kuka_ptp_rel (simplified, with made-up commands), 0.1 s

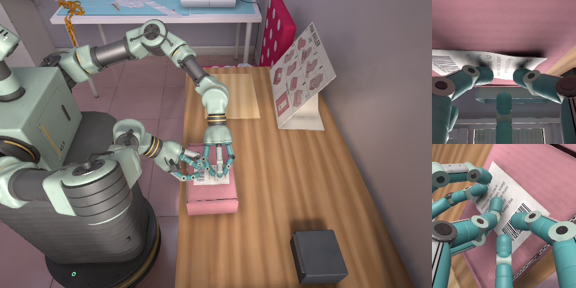R joints 116 25 -119 134 -160 94 90, 512 -95 899, 74 2 -67, -67 -1 -74, 18, tips 0 -17 147, 15 8 147, -15 9 147. L joints 110 8 -127 73 -28 44 43, 582 -99 883, 2 -68 -74, 86 39 -33, 24, tips 0 19 146, 18 -11 147, -17 -10 147. Torso joints 222. Base. Camera 542 -604 1586, 4 66 -75, 100 -4 1

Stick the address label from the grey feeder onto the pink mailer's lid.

R: PTP_REL {A1 -0.69, A2 -0.14, A3 -0.34, A4 -0.32, A5 -0.81, A6 -0.03, A7 0.19}
R: GRIP(18.2)
L: GRIP(37.1)
L: SET_index({index_x -1.0, index_y 1.3, index_z -1.0})
